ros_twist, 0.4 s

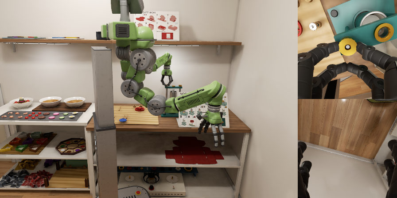R 379 -423 1014, 0 0 -100, 0 100 0, 126, tips 18 -74 147, 18 74 147, -18 74 147, -18 -74 147. L 511 474 1075, 2 1 -100, 79 -62 1, 20, tips 19 18 146, 18 -18 146, -18 -5 141, -18 5 141. Base. Camera -232 -1230 1522, 31 90 -30, 95 -32 1

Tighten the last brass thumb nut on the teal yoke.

right_twist: {linear: {x: 0.000, y: 0.000, z: 0.000}, angular: {x: 0.00, y: 0.00, z: 0.00}}
right_gripper: {position: 0.126}
right_thumb: {thumb_x: 0.000, thumb_y: 0.000, thumb_z: 0.000}
right_index: {index_x: 0.000, index_y: 0.000, index_z: 0.000}
right_middle: {middle_x: 0.000, middle_y: 0.000, middle_z: 0.000}
right_ring: {ring_x: 0.000, ring_y: 0.000, ring_z: 0.000}
left_twist: {linear: {x: -0.015, y: 0.028, z: -0.001}, angular: {x: 0.02, y: 0.03, z: -1.78}}
left_gripper: {position: 0.006}
left_thumb: {thumb_x: 0.000, thumb_y: 0.000, thumb_z: 0.000}
left_index: {index_x: 0.000, index_y: 0.000, index_z: 0.000}
left_middle: {middle_x: 0.000, middle_y: 0.000, middle_z: 0.000}
left_ring: {ring_x: 0.000, ring_y: 0.000, ring_z: 0.000}
cmd_vel: {linear: {x: 0.000, y: 0.000}, angular: {z: 0.000}}
